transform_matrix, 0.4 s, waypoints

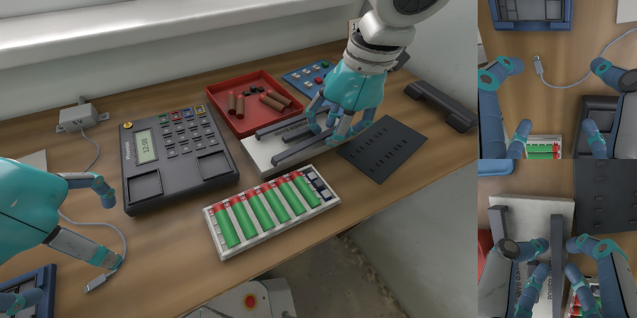R 393 -205 42, 0 0 -100, -93 37 0, 29, tips 0 -21 123, 21 0 123, 0 21 123, -21 0 123. L 233 165 74, 0 1 -100, 46 89 1, 91, tips 0 52 123, 52 0 123, 0 -52 123, -52 0 123. Base. Head -7 53. Camera 149 -9 312, 59 -7 -80, -12 -99 0
right matrix: -0.366 -0.931 0.004 0.393 -0.931 0.366 -0.001 -0.205 -0.001 -0.004 -1.000 0.042; gripper: 0.029; thumb: 0.000 -0.021 0.123; index: 0.021 0.000 0.123; middle: 0.000 0.021 0.123; ring: -0.021 0.000 0.123
left matrix: -0.889 0.457 0.003 0.233 0.457 0.889 0.014 0.165 0.004 0.014 -1.000 0.074; gripper: 0.091; thumb: 0.000 0.052 0.123; index: 0.052 0.000 0.123; middle: 0.000 -0.052 0.123; ring: -0.052 0.000 0.123
base: 0.000 0.000 0.000
head: -0.119 0.931

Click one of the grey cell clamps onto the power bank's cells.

right matrix: -0.366 -0.931 0.005 0.393 -0.931 0.366 -0.001 -0.205 -0.001 -0.005 -1.000 0.042; gripper: 0.017; thumb: 0.000 -0.014 0.123; index: 0.015 0.000 0.123; middle: 0.000 0.014 0.123; ring: -0.015 0.000 0.123
left matrix: -0.889 0.457 0.004 0.233 0.457 0.889 0.014 0.165 0.003 0.014 -1.000 0.074; thumb: 0.000 0.053 0.123; middle: 0.000 -0.053 0.123
